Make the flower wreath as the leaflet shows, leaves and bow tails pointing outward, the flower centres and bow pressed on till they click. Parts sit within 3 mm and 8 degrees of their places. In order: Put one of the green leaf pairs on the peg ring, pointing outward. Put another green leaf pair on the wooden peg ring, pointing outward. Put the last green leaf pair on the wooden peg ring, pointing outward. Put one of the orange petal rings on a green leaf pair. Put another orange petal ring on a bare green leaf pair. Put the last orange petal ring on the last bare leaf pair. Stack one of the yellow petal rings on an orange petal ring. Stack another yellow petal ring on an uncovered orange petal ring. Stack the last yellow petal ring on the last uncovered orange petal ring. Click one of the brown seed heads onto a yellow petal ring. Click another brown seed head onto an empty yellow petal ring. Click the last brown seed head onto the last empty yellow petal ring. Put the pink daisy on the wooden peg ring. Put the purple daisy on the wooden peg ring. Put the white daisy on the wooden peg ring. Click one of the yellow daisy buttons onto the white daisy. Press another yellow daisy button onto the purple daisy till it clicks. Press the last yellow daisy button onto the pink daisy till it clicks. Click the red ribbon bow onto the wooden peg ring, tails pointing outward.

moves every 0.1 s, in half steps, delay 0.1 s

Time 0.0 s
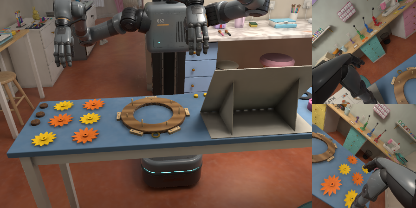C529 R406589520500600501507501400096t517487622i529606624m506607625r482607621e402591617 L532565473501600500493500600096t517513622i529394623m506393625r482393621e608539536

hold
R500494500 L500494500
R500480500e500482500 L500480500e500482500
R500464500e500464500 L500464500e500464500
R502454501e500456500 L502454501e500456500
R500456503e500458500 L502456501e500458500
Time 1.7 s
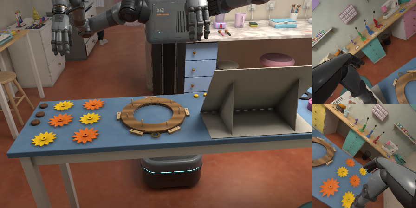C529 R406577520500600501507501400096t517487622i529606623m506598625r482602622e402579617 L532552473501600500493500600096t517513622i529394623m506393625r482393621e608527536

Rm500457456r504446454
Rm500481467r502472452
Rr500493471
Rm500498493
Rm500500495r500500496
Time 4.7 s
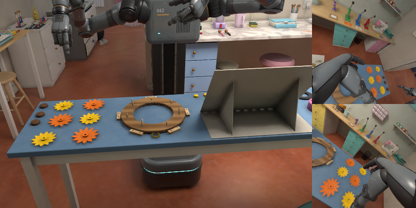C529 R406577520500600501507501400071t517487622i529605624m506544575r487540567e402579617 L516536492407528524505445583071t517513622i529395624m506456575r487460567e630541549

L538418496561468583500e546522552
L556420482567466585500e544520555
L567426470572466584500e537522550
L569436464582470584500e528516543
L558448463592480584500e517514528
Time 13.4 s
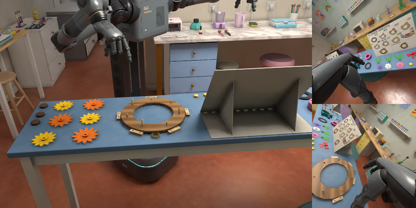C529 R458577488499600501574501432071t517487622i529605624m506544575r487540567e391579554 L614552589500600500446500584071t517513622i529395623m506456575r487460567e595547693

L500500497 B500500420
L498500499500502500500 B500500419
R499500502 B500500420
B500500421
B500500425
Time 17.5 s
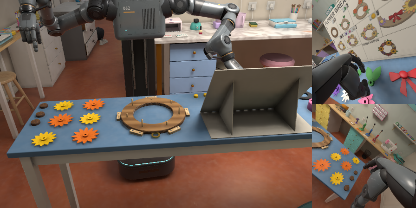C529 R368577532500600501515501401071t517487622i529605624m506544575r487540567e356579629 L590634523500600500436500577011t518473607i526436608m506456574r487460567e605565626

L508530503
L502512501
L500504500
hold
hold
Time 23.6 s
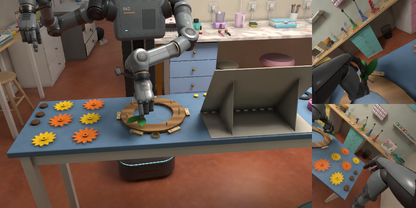C529 R368577532500600501515501401071t517487622i529605624m506544575r487540567e356579628 L485630465500600500475500597007t517470607i525440609m506455563r486457556e538581559

hold
L503504500
L503510500497500500500
L502512501
L502512501
L500512500
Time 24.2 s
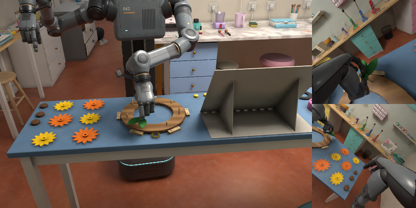C529 R368577532500600501515501401071t517487622i529605624m506544575r487540567e356579628 L486633465500600499475501597007t517470607i525440609m506455563r486457556e539583560

L500512500
L500510500
L500510500e502498501
L500510500e502498501
L503510500
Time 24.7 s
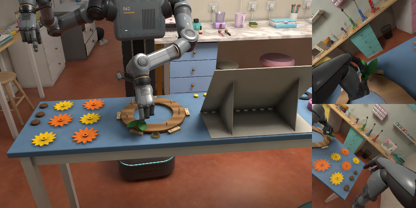C529 R368577532500600501515501401071t517487622i529605624m506544575r487540567e356579628 L486635465500600499475501597007t517471607i525440609m506455563r486457556e538583560

L500512500
L500512500
L500510500
L500510500
L500510500
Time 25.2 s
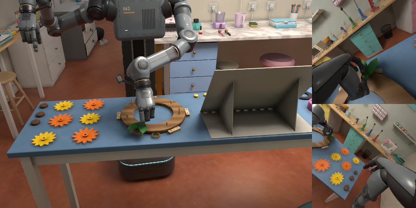C529 R368577532500600501515501401071t517487622i529605624m506544575r487540567e356579628 L486638465500600499475501597007t517471607i525440609m506455563r486457556e538584560

L500510500
L500510500
L500512500
L500512500
L499510502
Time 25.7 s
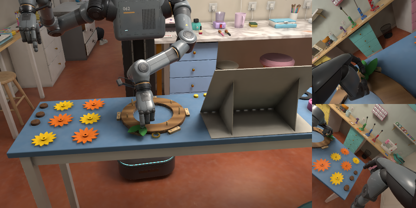C529 R368577532500600501515501401071t517487622i529605624m506544575r487540567e356579628 L486642465500600499475501597007t517471607i525440609m506455563r486457556e537585561

L500508500
L502506501t502495499i500506497
L502502501t500499500i500501500
Lt500501500i500499500
Lt500502500i500498500
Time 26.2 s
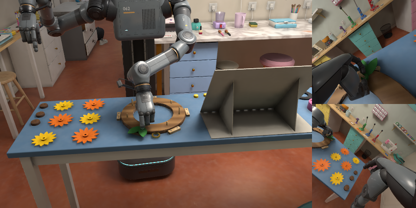C529 R368577532500600501515501401071t517487622i529605624m506544575r487540567e356579628 L486643465500600499475501597008t517471608i525439609m506455563r486457556e536585561

Lt500502500i500498500
Lt500503500i500497500
Lt500505500i501493500m500501503r500501503
Lt500503500i501492500m500500506r500501505
Lt500501500m500500506r500501505
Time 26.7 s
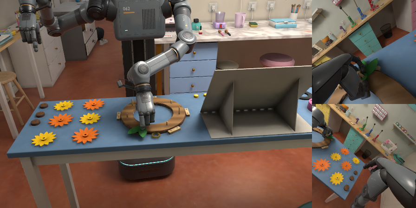C529 R368577532500600501515501401071t517487622i529605624m506544575r487540567e356579628 L486643465500600499475501597016t517477608i526432609m506456566r487458559e537586561

Lt500499500i500496500m500500506r500501505
Li500498500m500501505r500501505
L500494500i500499500m500501504r500501504
L500492500i500501500m500500503r500501503
L500494500i500502500
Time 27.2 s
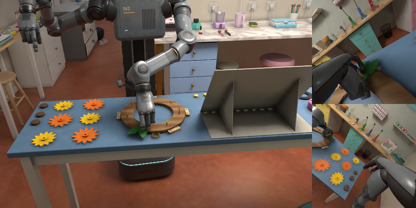C529 R368577532500600501515501401071t517487622i529605624m506544575r487540567e356579628 L486642465500600499475501597017t517476608i526429609m506456574r487460566e537585561

Li500503500
hold
hold
L500490500
L502478501
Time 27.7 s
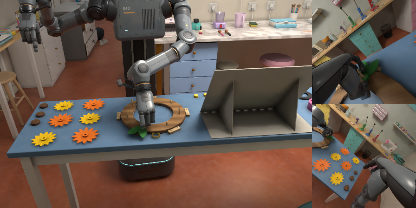C529 R368577532500600501515501401071t517487622i529605624m506544575r487540567e356579628 L486641465500600499475501597015t517476608i526432609m506456575r487460567e537585561

L505460506500502500500
L514450518500504500500e543488499
L539460542500508500500
L562476564500514500500t501498500i500502500
L575490576500516500500t501499500
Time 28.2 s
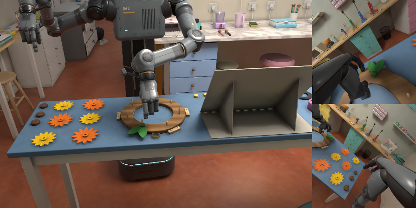C529 R367577532500600501515501401071t517487622i529605624m506544575r487540567e356579628 L491632472499600498480502598015t517476608i526432609m506456575r487460567e547584562

L580496577501516498500t501496499i500504499m500500498r500500498
L579498574503516500500t500500499i500501500m500501500r500499500e602500561
L579500571503516500500t500497499i500503499m500500499r500500499e595492566
L583502569501516498500t499500501i500499501m500500501r500500501e589488574
L587504565501518498500e584480578
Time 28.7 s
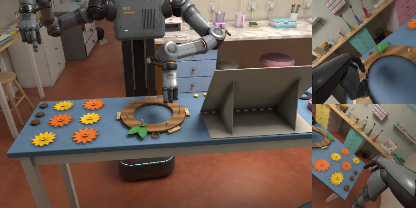C529 R368577532500600501515501401071t517487622i529605624m506544575r487540567e356579628 L515631494500600498496502600010t518472607i526436608m506456574r487460566e581586583

L589504559503518500500i500498501e577470580
L591504555503516500500t500501500e571460583
L596504549502516501500e562450581
L599504541502516501500e554442578
L602504531501516498500e543434567
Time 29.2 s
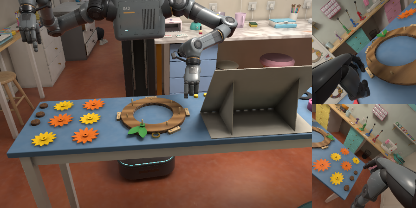C529 R368577532500600501515501401071t517487622i529605624m506544575r487540567e356579628 L538631507499600499511501599012t517473608i526434609m506456575r487460566e596577601

L603504522501516498500
L605504516500516500500
L604502511500516500500
L605502506500516500500
L606502502500514500500
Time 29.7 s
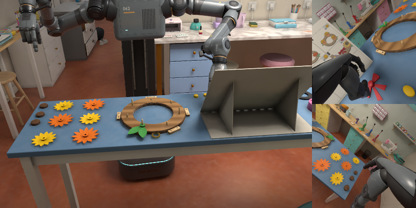C529 R368577532500600501515501401071t517487622i529605624m506544575r487540567e356579628 L569632513500600499528501596012t517473608i526434609m506456575r487460566e605557618

L607504500503514500500
L607504500503516500500
L604504505500512500500
L604502508500508500500
L603502512
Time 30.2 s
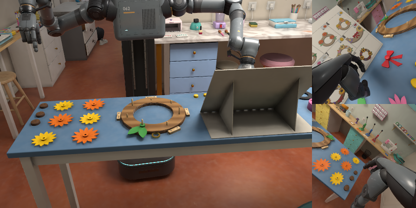C529 R368577532500600501515501401071t517487622i529605624m506544575r487540567e356579628 L599633514500600499538501592012t517473608i526434609m506456575r487460566e605553618

L604504515
L603506519
L603506522
L604506525
L601510525e495522474
